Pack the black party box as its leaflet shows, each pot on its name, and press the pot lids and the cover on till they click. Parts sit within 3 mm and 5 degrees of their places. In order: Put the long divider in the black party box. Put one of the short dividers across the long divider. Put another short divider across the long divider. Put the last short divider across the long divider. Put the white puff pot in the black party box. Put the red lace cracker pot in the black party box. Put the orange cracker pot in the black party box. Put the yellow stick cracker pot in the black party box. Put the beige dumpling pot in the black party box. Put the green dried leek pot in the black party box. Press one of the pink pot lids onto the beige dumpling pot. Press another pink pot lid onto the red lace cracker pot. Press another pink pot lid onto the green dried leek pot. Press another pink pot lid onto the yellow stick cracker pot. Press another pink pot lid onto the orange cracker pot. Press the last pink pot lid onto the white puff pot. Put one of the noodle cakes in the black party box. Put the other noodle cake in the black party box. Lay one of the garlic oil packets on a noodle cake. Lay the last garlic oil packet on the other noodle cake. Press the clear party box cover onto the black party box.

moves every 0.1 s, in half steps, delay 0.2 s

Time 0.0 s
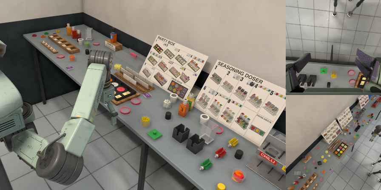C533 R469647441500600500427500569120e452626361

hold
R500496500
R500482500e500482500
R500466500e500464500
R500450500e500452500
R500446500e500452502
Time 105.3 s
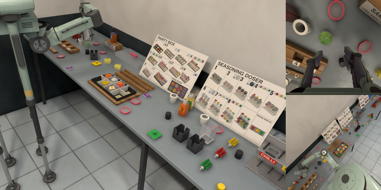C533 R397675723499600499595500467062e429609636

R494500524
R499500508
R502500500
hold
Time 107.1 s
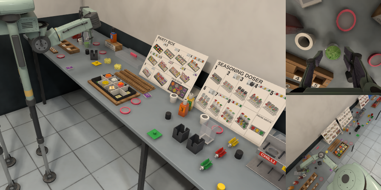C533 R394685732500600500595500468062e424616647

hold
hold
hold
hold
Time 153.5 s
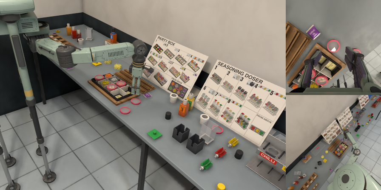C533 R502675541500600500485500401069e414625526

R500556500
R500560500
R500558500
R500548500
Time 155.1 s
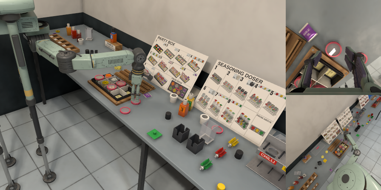C533 R502684541500600500485500401069e414632525

R500476500
hold
hold
hold
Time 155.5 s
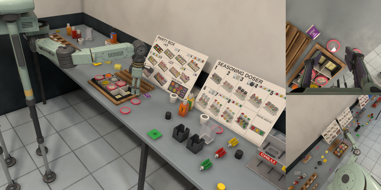C533 R502675541500600500485500401069e414626526

R500518500
R500536500
R500554498
R502560498
R500556500
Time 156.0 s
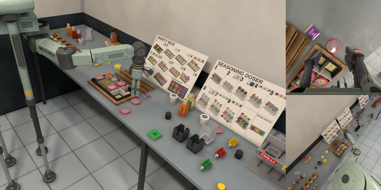C533 R502679541500600500485500401069e414628525

R500548500
R500538500
R500526500
R500518500
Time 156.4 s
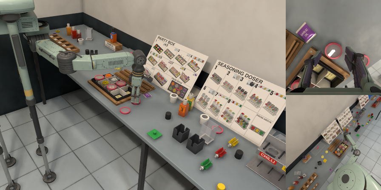C533 R502691541500600500485500401069e414633525

hold
hold
hold
R499492494
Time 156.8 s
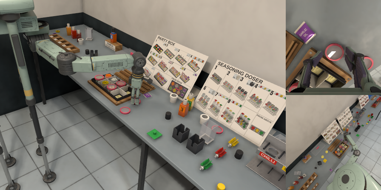C533 R503692542500600501485501401070e414635525

R499468494
R500440498
R500422500
R500432500
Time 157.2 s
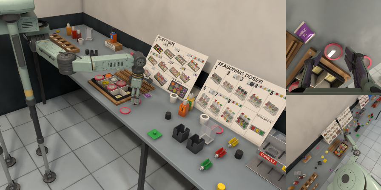C533 R502690541500600501485501401069e414633525

R500452500
R502474500
hold
hold
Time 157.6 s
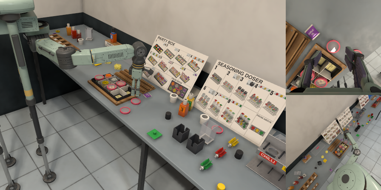C533 R502677541500600500485500401069e414626526

hold
R498518500
R498536500
R500554500
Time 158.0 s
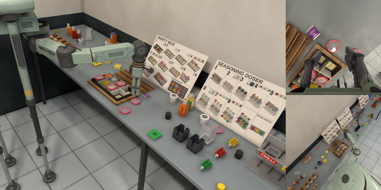C533 R503675541500600500485500401069e414625526

R502562500
R500558500
R498548500
R500534500
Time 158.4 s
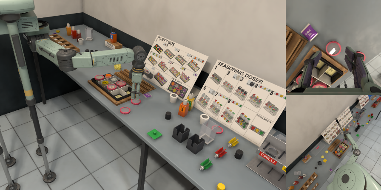C533 R503685541500600500485500401069e414630525

R500526500
R500518500
hold
hold
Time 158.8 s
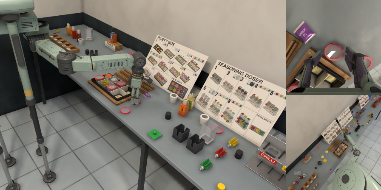C533 R502692542500600500485501401070e414634525

hold
R499492494
R499466494496502502500
R500438496496504500500
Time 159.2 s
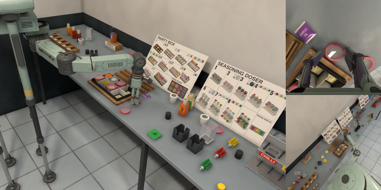C533 R502692542500600502485502401070e414634525

R500426500498510500500
R500444500500522500500
R502470500500532500500
R500482500500534500500
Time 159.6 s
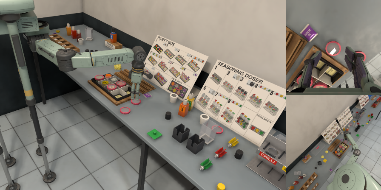C533 R502682541500600500481500402069e414628525

R500484502500532500500
R500488500500526500500
R502492500500518500500
R500496500500508500500
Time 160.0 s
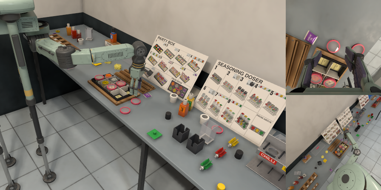C533 R502677541500600500459500409069e414626525

hold
hold
hold
R500518500
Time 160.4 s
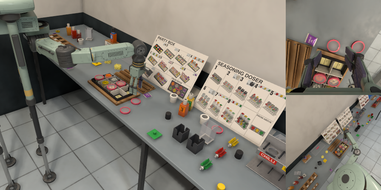C533 R502675541500600500452500412069e414625526

R500538500
R500556498
R500560498
R500556500
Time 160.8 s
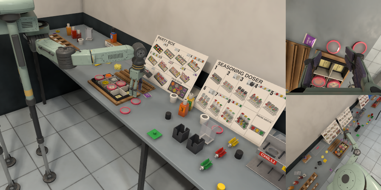C533 R502680541500600500452500412069e414627525

R500550500e500530498
R500538500e498524498
R498528500e500520498
R500512500
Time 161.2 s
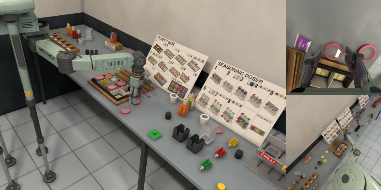C533 R502692541500600500452500412069e414633525

hold
hold
hold
R500500500500500500470
hold
